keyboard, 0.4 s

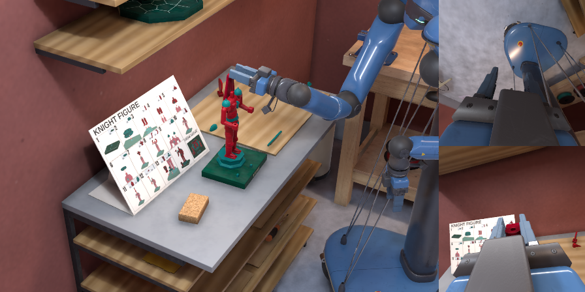R 60 973 1830, -87 -12 47, 47 1 88, 33. L 589 1359 1643, 7 100 1, -7 0 100, 58. Base. Camera 2170, 0 57 82, 100 -1 0

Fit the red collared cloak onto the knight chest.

R> a14 f10 s54 i2 j3 x33
